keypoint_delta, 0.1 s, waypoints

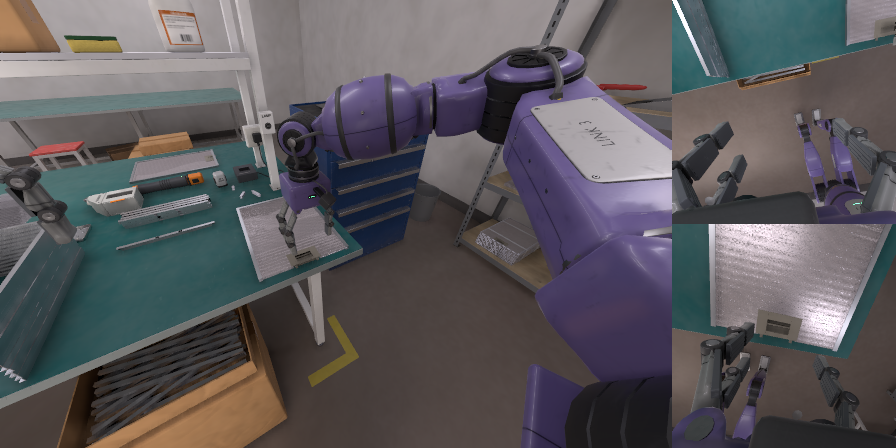R -68 371 434, 0 100 1, 89 0 47, 93. L -351 162 149, 0 100 0, 87 0 49, 128. Camera 463, 0 61 79, 100 0 0

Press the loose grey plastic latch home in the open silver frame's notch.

R527474488494499495506499502 L500500500500500500500500500
